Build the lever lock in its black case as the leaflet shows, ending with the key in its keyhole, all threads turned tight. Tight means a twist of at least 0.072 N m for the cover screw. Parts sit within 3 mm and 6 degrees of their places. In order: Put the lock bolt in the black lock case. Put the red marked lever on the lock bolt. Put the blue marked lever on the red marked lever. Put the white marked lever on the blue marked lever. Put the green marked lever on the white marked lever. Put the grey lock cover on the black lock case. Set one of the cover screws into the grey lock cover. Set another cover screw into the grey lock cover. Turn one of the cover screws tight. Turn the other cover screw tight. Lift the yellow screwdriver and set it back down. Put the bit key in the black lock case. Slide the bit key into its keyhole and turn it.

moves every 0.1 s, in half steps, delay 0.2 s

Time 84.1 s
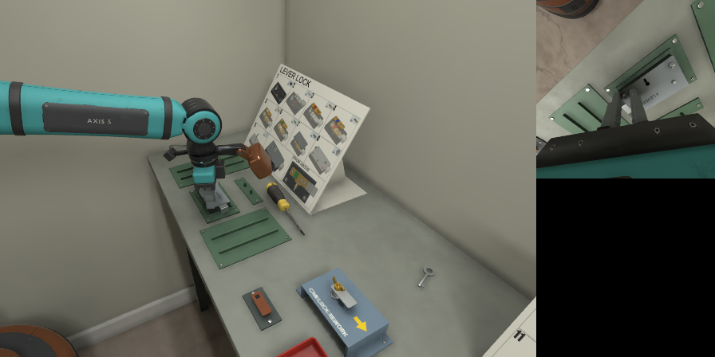C535 R460635417500600500494500600016

R498496498500350500500
R498498500500350500500
R498498500502348500500
R498496500500348500500
R498496498500348500500
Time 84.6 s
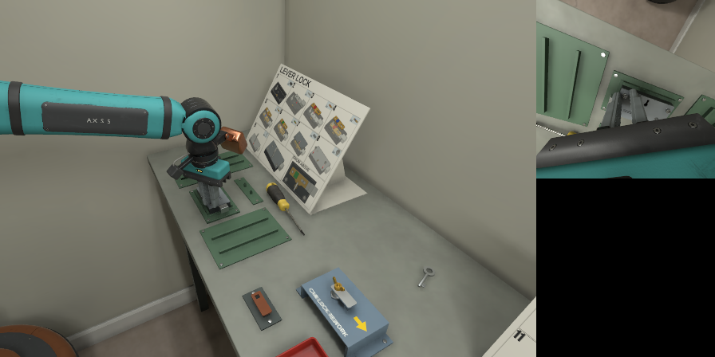C535 R460635417500600500407500536016

R498496498500350500500
R498498498500350500500
R498498500498350500500
R498498500498350500500
R498498500498350500500
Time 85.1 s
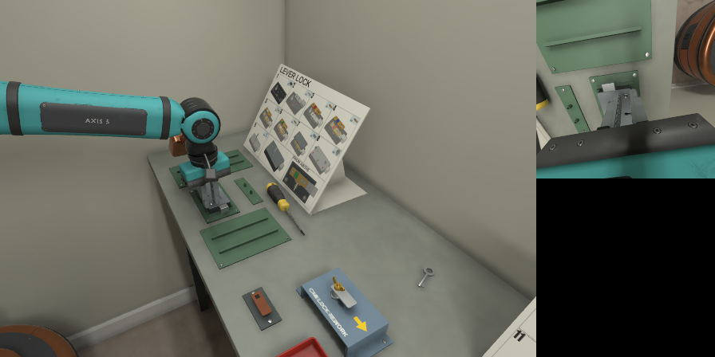C535 R460635417501600501416501446016

R498496498498358500500
R498496498500396500500
R498496498500440500500
hold
R498498500498494500484
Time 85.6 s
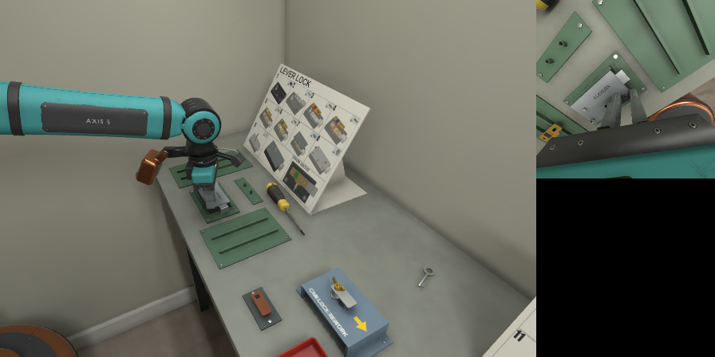C535 R460635417500600500509500400016

hold
hold
hold
R498498500500508500500
R498498500500546500500
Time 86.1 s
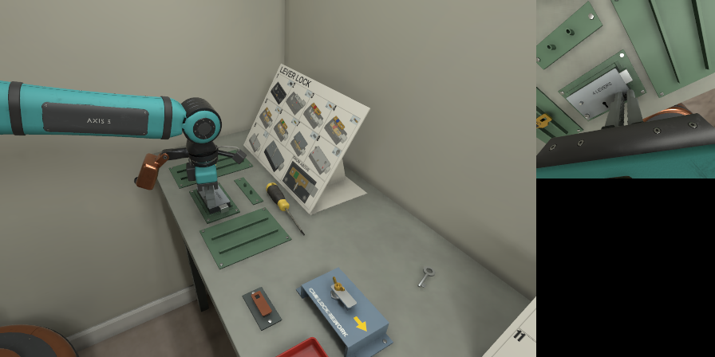C535 R460635417500600500519500402007

R498498500500590500500
R498498500500626500500
R498498500502644500500
R498498500502648498500
R498498500502650498500
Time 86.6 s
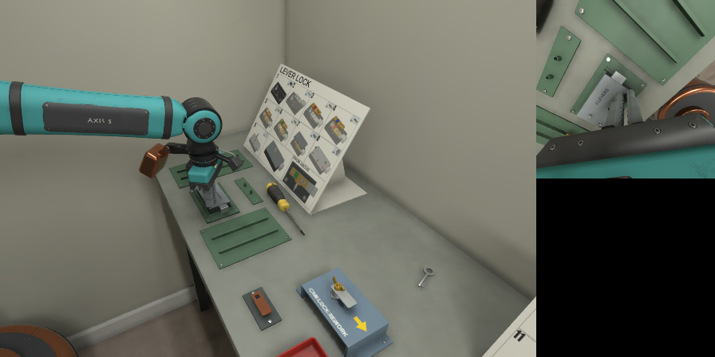C535 R460635417500600500472499404007

R498498500502650498500
R496498501502650500500
R498498500502650500500
R498498500502650498500
R498498500500652498500
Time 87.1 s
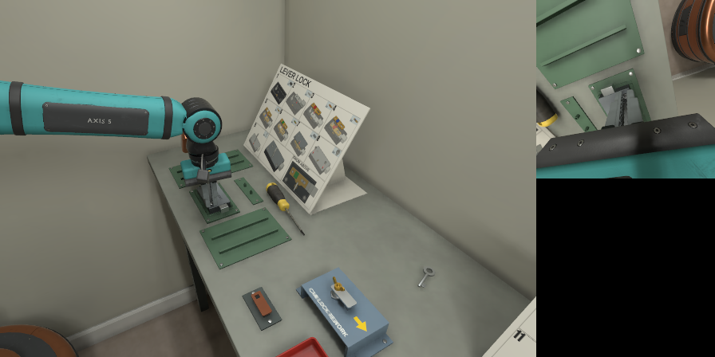C535 R460635417500600500403500475007

R498498500500652498500
R498498500500652498500
R498498500500650498500
R498498500500650498500
R498498500500650500500
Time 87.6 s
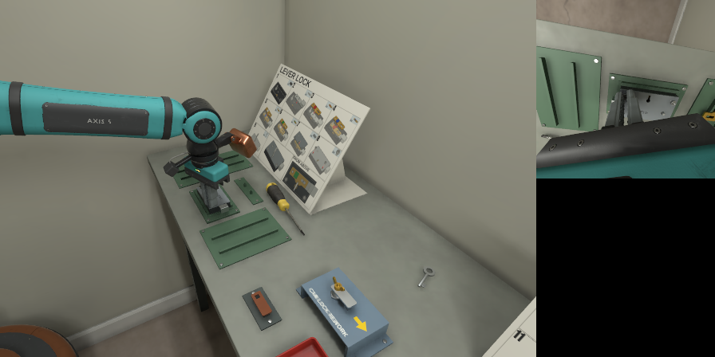C535 R460635417500600500430500571007

R498498500500650500500
R498498500500650500500
R498498500500650500500
R498498498498650500500
R498498498498652500500
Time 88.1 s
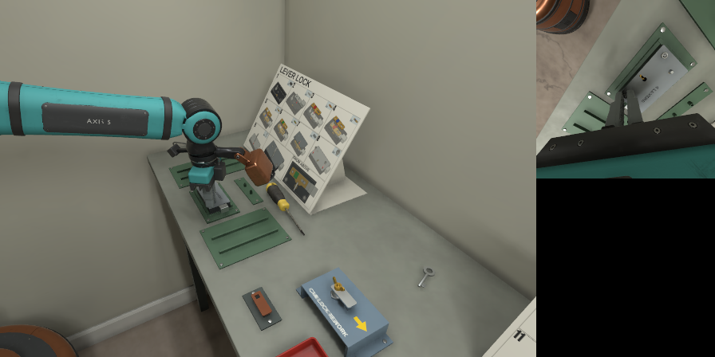C535 R460635417500600501526499597007

R498498498498652500500
R498498498498652500500
R498498500500650500500
R498498500500650502500
R498498500500650502500
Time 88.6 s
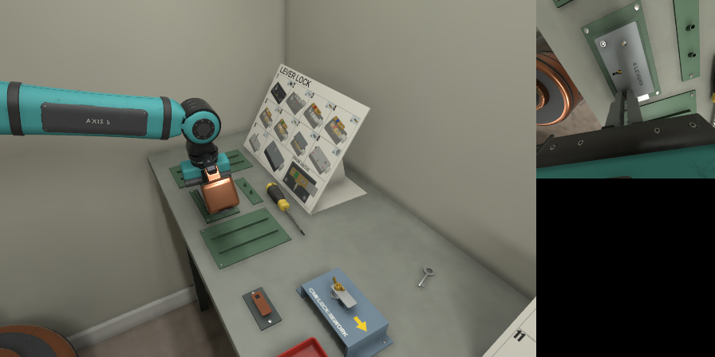C535 R460635417500600501593499536007

R498498500500650502500
R498498498500642502510
R498498498500604502509
R496498499500560502500
R496496501
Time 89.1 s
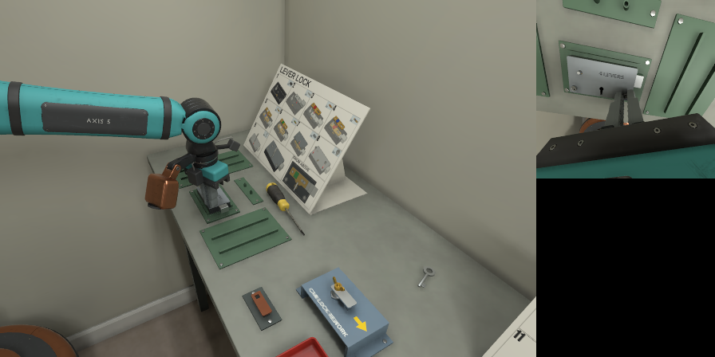C535 R460635417500600500573500432017

hold
R498496500
hold
hold
R498496498500456498500
R498496498500414498500
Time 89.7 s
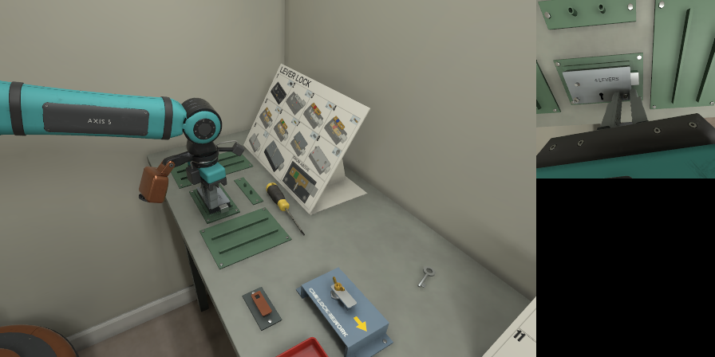C535 R460635417500600500560500420016

R498496500500378498500
R498498500500364500500
R498498500500360500500
R496498499500358500500
R496496499500358498500
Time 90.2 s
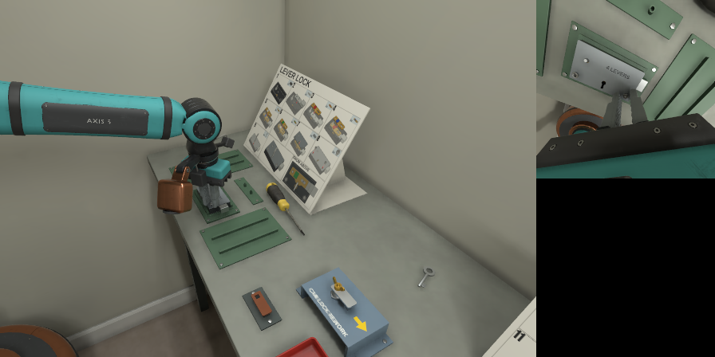C535 R460635417500600500596500472016

R496496499500358498500
R498496500500360498500
R498498500500360500500
R498498500500360500500
R498496498502360500500
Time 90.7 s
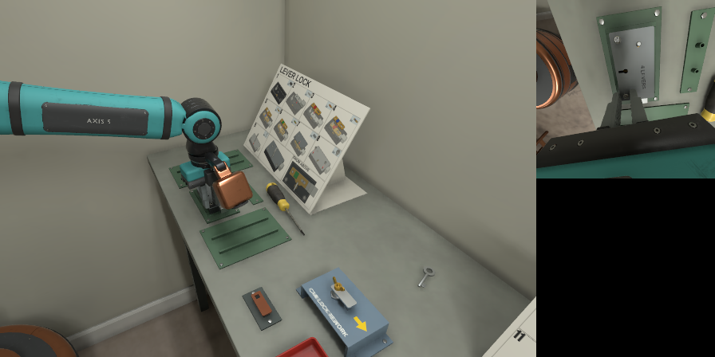C535 R460635417500600500583500556016

R498496498502358500500
R498496498502358498500
R498496500502358498500
R498496500502360498500
R498496500500360500500
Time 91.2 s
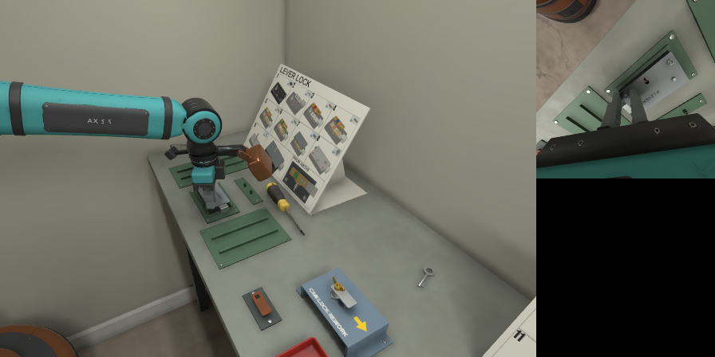C535 R460635417500600500490500600016

R498498498500360500500
R498498498500360500500
R498498498500360500500
R496496499500360500500
R496496501500366500500
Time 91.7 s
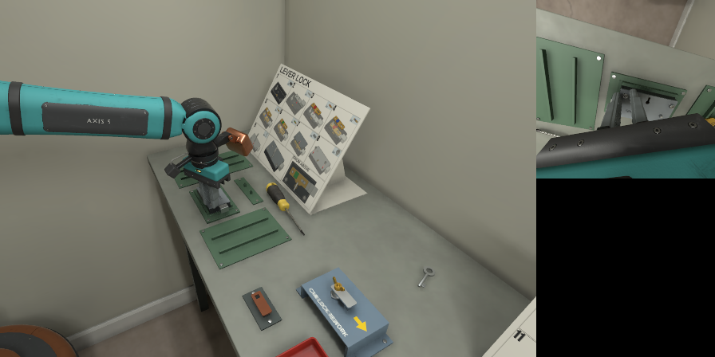C535 R460635417500600500418500557016

R498496500500402500500
R498498500500444500500
hold
R498498498500494502484
hold
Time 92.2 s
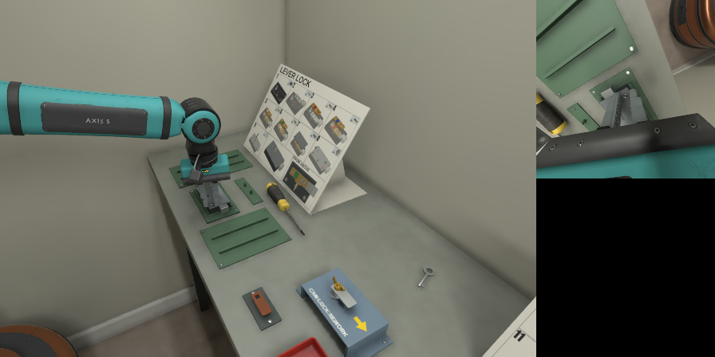C535 R460635417501600500402501479016

hold
hold
R498496500500508500500
R498496500500544500500
R498496500500586500500
R498496498500618500500
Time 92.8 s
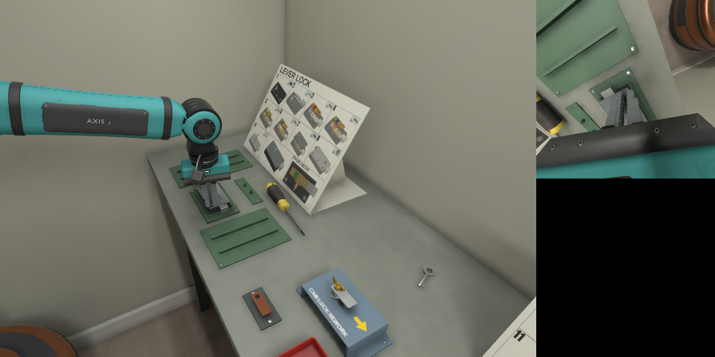C535 R460635417500600500402500479007

R498496498500634498500
R498496498500638498500
R498496498500640498500
R498496498500640500500
R498496498500640500500
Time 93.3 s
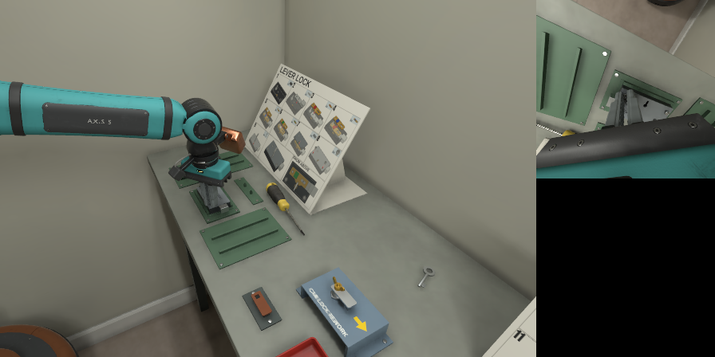C535 R460635417500600500413499549007

R498496500500642500500
R496496501498642500500
R496496501498642500500
R496496501498640500500
R498496500498640500500
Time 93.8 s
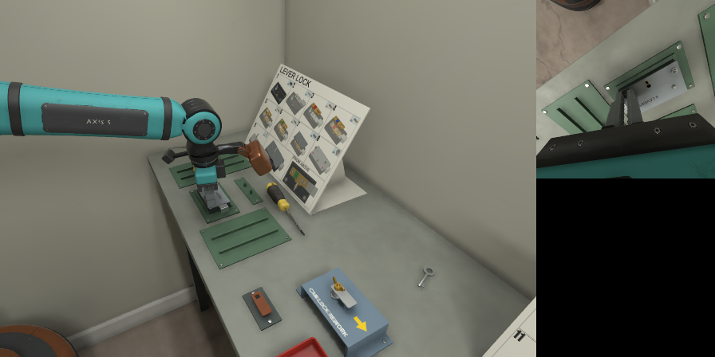C535 R460635417500600501492499600007

R498496500500640500500
R498496500500640500500
R498496498500642500500
R498496498500642502500
R498496500500642502500
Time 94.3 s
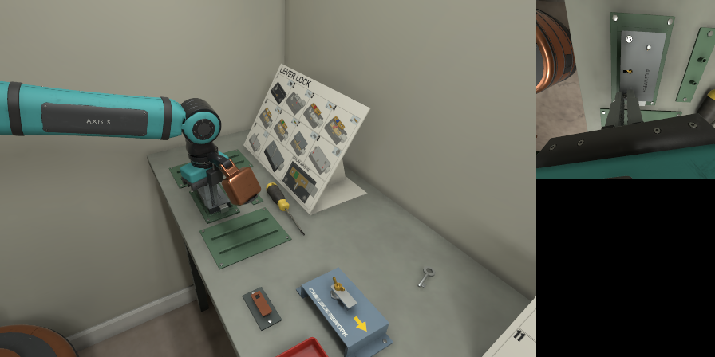C535 R460635417500600501578499563007

R498496500500640502500
R498496500500640502500
R498498500500640500500
R498498500500634500510
R498498498500600500508
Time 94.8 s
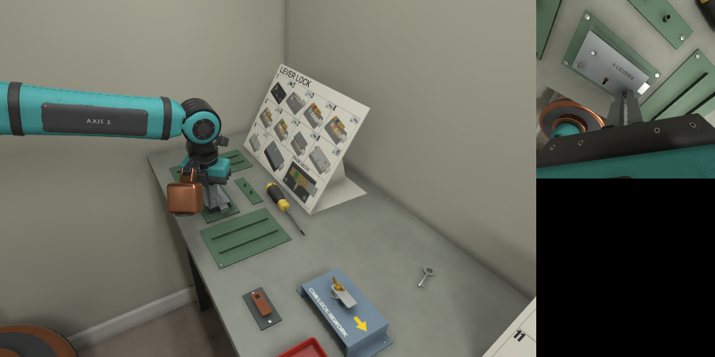C535 R460635417500600500596500471007

hold
hold
hold
R496496501
hold
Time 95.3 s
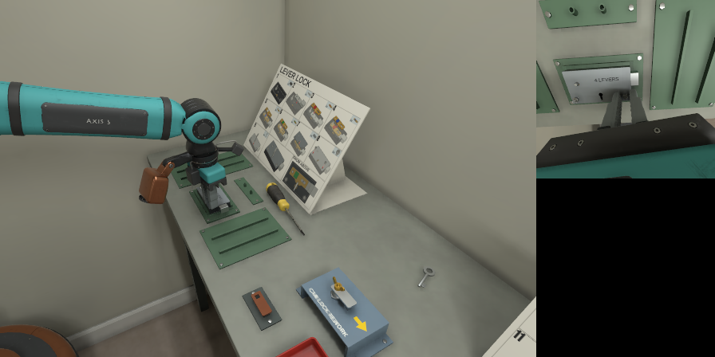C535 R460635417501600500561500420016

hold
R498484498500456500500
R498472498500412500500
R498472500500376500500
R496480503500362500500
R495490505500358500500
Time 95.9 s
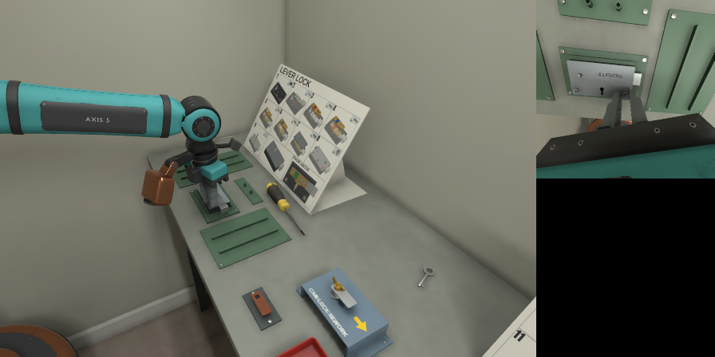C535 R460633417500600500579500439016

R493496507500356498500
R490496512500356498500
R486498518500356498500
R485498522500356498500
R484498527500356498500
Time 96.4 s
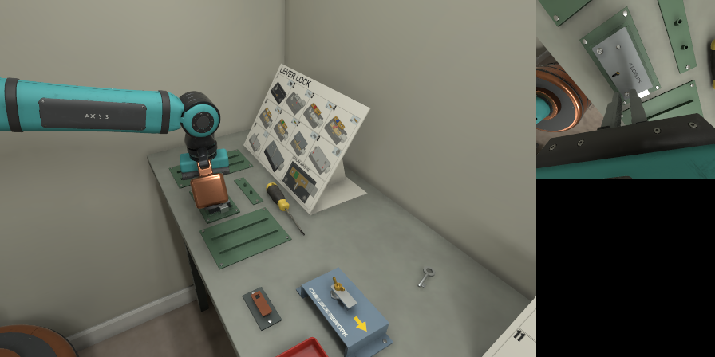C535 R459632419500600500595500532016

R482496527500356500500
R480496529500356500500
R478496531502358500500
R477498534502358500500
R477496534502358500500
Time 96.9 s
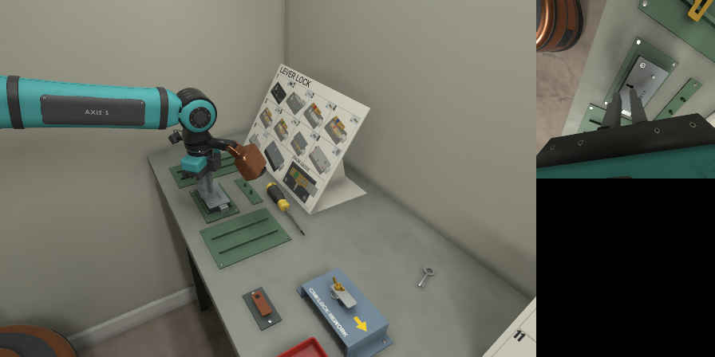C535 R456632424500600499525501597016

R479496533502356500500
R480496531502356500500
R480498529502356500500
R482498527500356500500
R483498525500356500500
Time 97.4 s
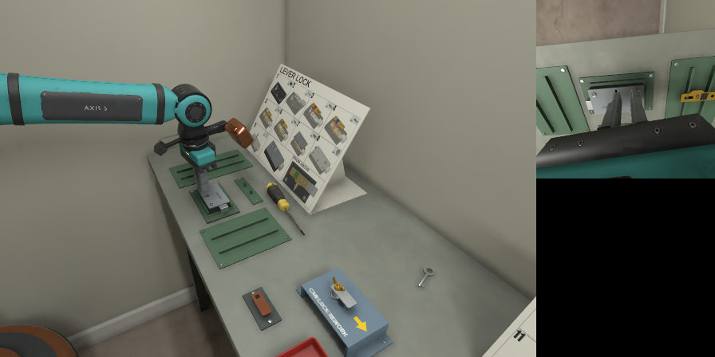C535 R452632431500600500433500574016

R487496520500358500500
R490496516500358500500
R493496509500358500500
R495498505500356500500
R496500501500356502500
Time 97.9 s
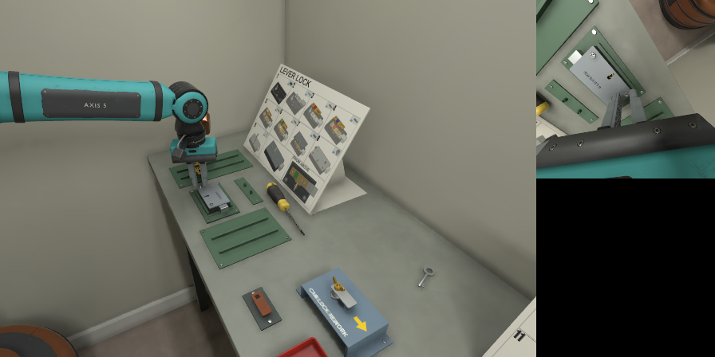C535 R450632435501600500401501485016

R496502501500356502500
R498506500500356500500
R498510500500356500500
R498512498500356500500
R498510498500364500500
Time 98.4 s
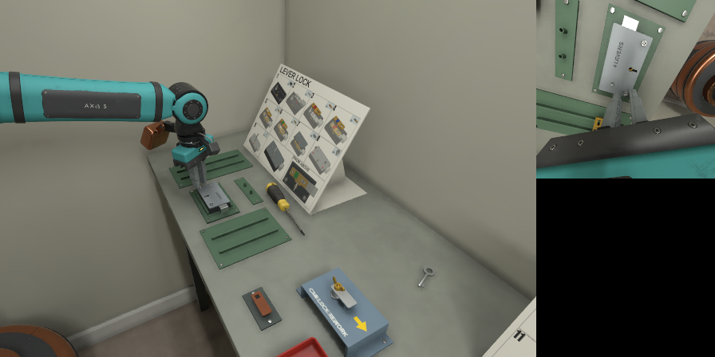C535 R450633436500600501459501409016

R498506500500402500500
R498502500498444498500
hold
hold
R496498499500500500500
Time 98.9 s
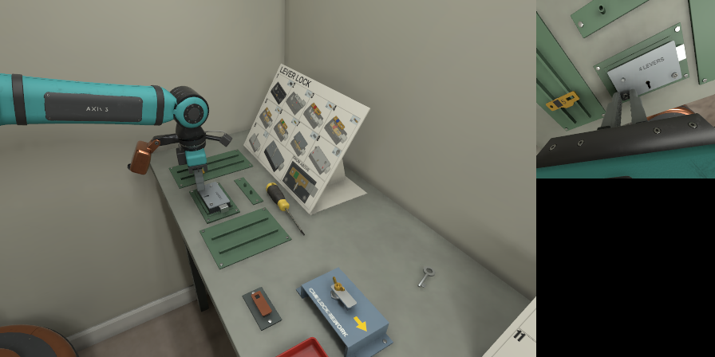C535 R450635436500600501530500405016

hold
hold
R498496500500500500484
hold
hold
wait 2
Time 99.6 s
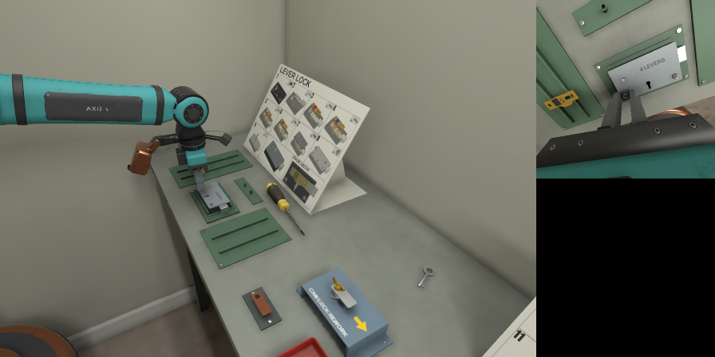C535 R450635436500600500531500405016

hold
R498498498500526500500
R498498498500570500500
R498498498500612500500
R498498498500636500500
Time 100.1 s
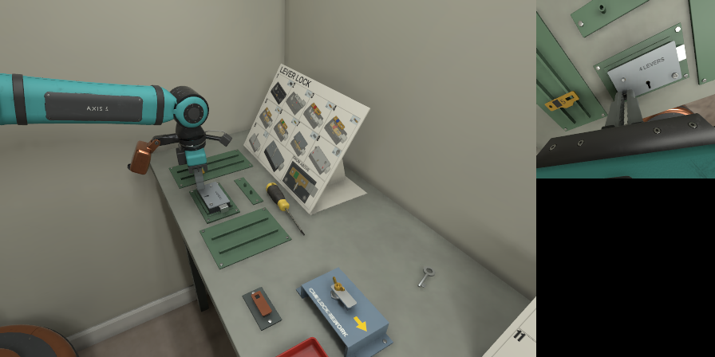C535 R450635436500600500525500403007

R498498498500646500500
R498498498502650500500
R498498498502650500500
R498498498502650500500
R498498498500650500500
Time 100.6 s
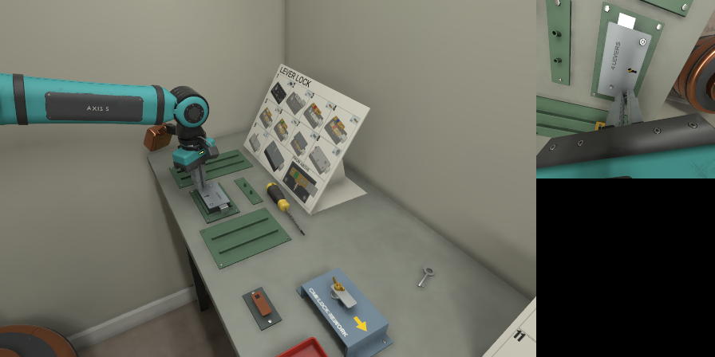C535 R450635436500600500437500422007

R498498498500652500500
R498498498500652500500
R498498498500652498500
R498498498500650498500
R498498498498650498500
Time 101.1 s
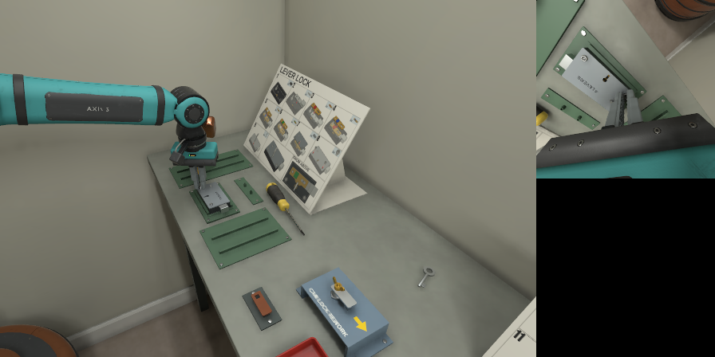C535 R450635436499600501401499515007

R498498498500650500500
R498498498500650500500
R496498499500652500500
R496498499498652500500
R496498499498650500500
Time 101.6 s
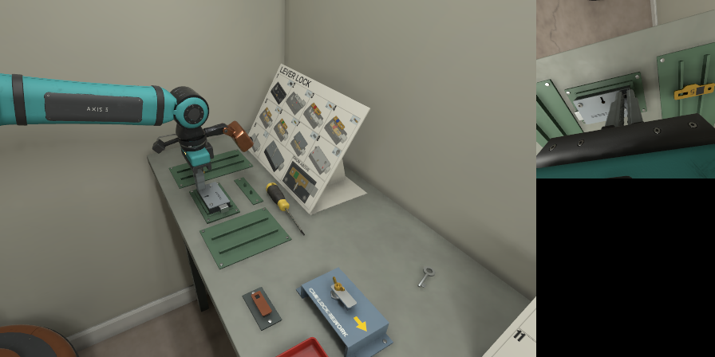C535 R450635436500600501463499593007

R498498500498650500500
R498498500498650500500
R498498500498650502500
R498498500500650502500
R498498500500650500500
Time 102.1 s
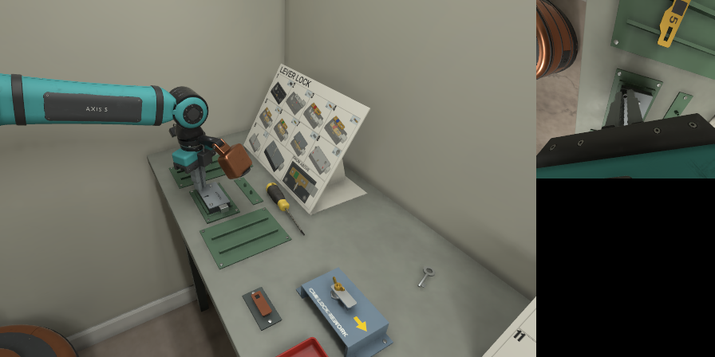C535 R450635436500600500561499579007

R498498500500652500500
R498498500500652500500
R498498500500652502500
R498498500500650502500
R498498500500626502510
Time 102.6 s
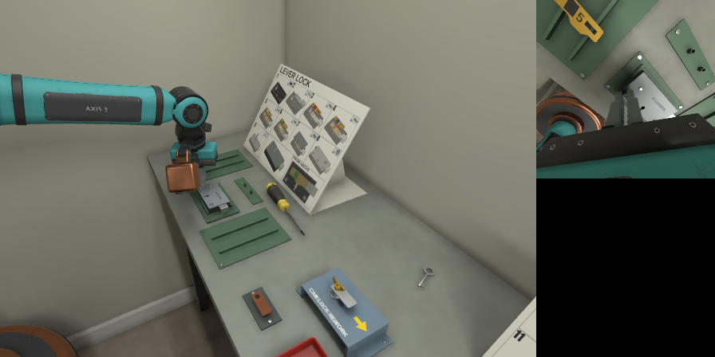C535 R450635436501600500599499487007

R498498500500582500509
hold
R496496501502512500500
hold
hold
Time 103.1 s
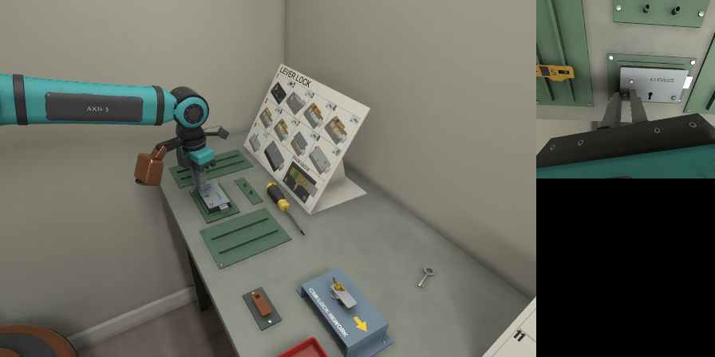C535 R450635436500600500570500429016

hold
R498498498500454500500
R498498498500408500500
R498498498500368500500
R498496500500354498500
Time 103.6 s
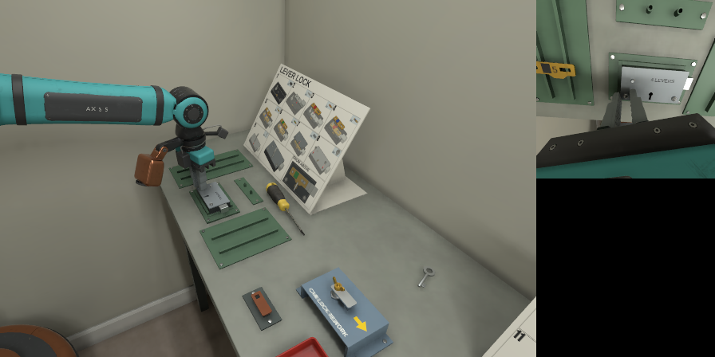C535 R450635436500600501572500431016

R498496500500350498500
R498496500500350498500
R498496498500350498500
R498498498500348498500
R498496498500348498500
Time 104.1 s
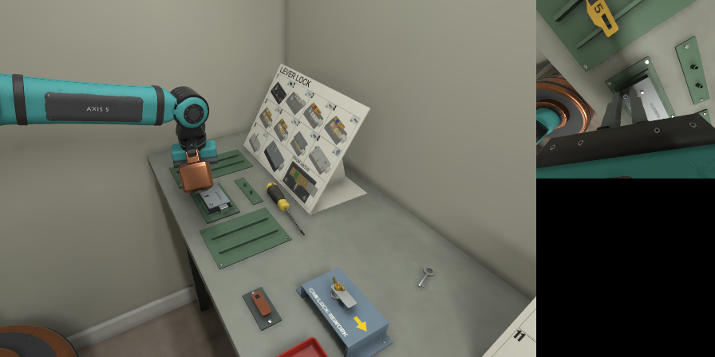C535 R450635436500600500596500529016

R498498500500348498500
R498496500500350498500
R498498500502350500500
R496496499502350500500
R498496498502350500500
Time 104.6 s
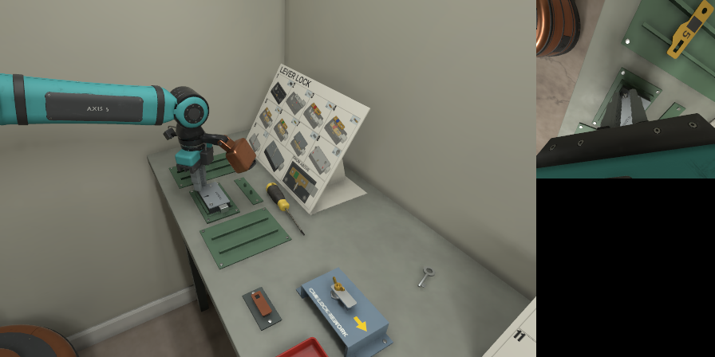C535 R450635436500600500523500597016

R498496498500350500500
R498498498500350500500
R498498500500350500500
R498498500502350500500
R498496500502348500500
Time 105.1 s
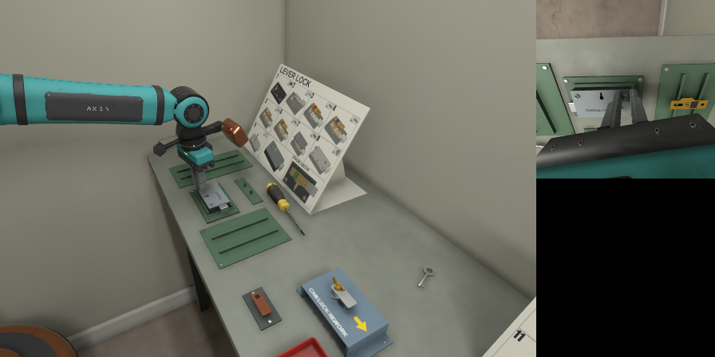C535 R450635436500600500428500569016

R498496498502348500500
R498496498500348500500
R498498498500350500500
R498498500500350500500
R498498500500350500500
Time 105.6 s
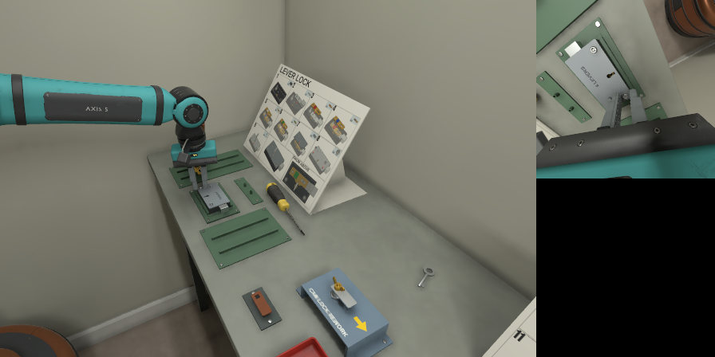C535 R450635436500600500404501472016

R498496500500350500500
R498496498498350500500
R498496498498350500500
R496498499498356500500
R496498501500396500500
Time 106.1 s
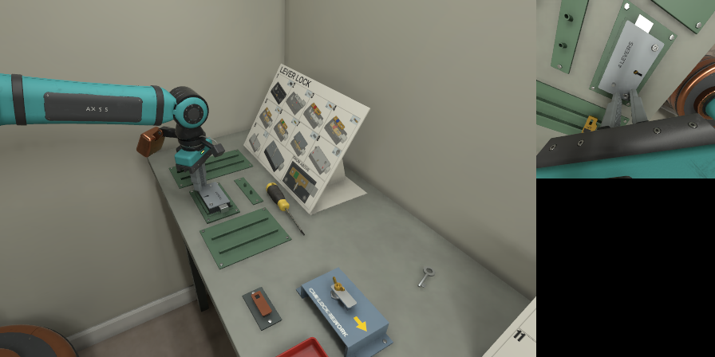C535 R450635436500600501475501403016

R498498500500440500500
hold
R498496498500494498484
hold
hold
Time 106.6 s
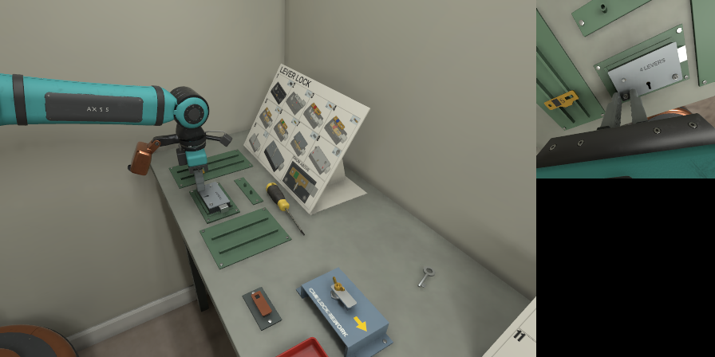C535 R450635436500600501531501405016

hold
R498496500500508500500
R498496500500546500500
R498496500500592500500
R498496500500628500500
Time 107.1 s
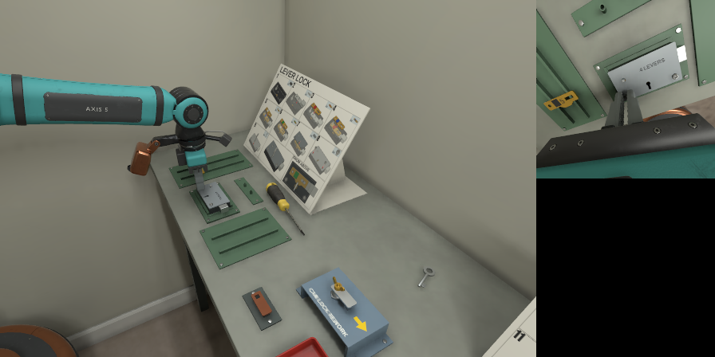C535 R450635436500600500530500405008

R498496500500644500500
R498496500500648500500
R496496499502650500500
R496496499502650500500
R496496499502650500500
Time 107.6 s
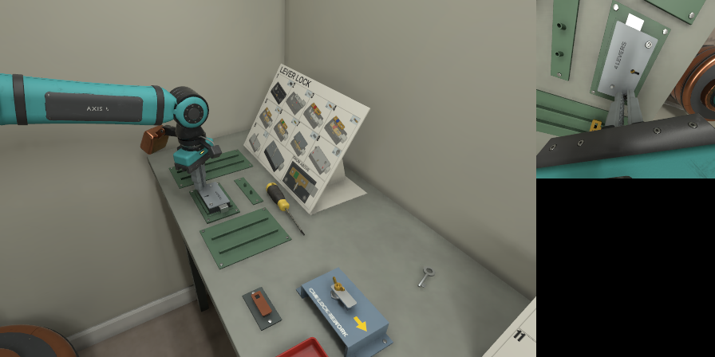C535 R450635436500600500445500416008

R498496500502650500500
R498496500502650500500
R498496500500650500500
R498496498500650500500
R498496498500650500500
